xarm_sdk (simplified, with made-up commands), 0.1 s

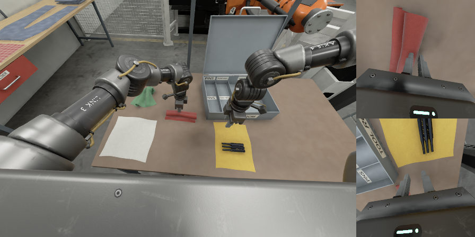R 420 -223 993, -1 0 -100, -100 5 1, 30. L 589 10 854, 0 0 -100, 100 -5 0, 14. Base. Head 2 58. Camera 119 2 1493, 53 2 -85, 4 -100 0
right.set_servo_cartesian([420.1, -222.7, 992.9, 179.7, 0.0, -92.7])
right.set_gripper_position(229)
left.set_servo_cartesian([588.9, 10.4, 853.9, -179.9, 0.0, 87.3])
left.set_gripper_position(105)
base.move(0.0, 0.0, 0.0)
head.move(2.1, 58.0)

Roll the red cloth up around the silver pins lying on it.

right.set_servo_cartesian([420.1, -222.8, 992.9, 179.7, 0.0, -92.7])
left.set_servo_cartesian([589.1, 10.3, 850.7, -179.7, 0.0, 87.4])
head.move(2.2, 58.1)
